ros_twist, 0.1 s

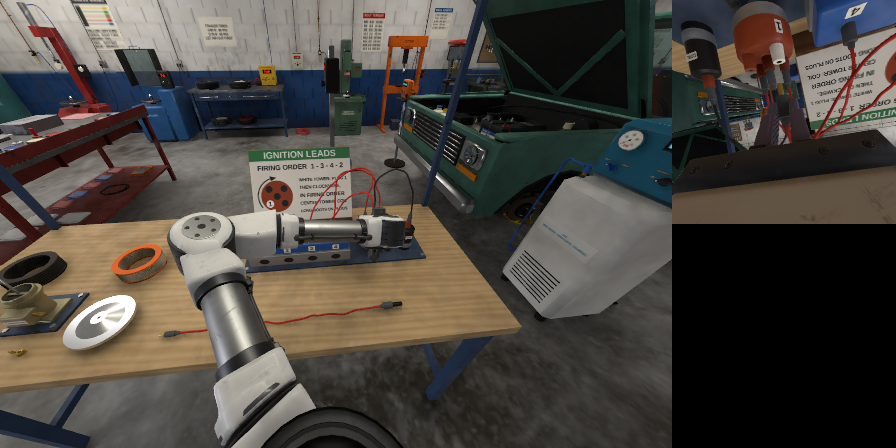R 832 -144 217, 87 -2 -50, 3 100 0, 15. Base. Camera 256 -3 653, 79 -3 -62, -4 -100 0

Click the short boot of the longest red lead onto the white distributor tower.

twist: {linear: {x: 0.116, y: -0.004, z: -0.074}, angular: {x: 0.00, y: 0.00, z: 0.00}}
gripper: {position: 0.000}
cmd_vel: {linear: {x: 0.000, y: 0.000}, angular: {z: 0.00}}
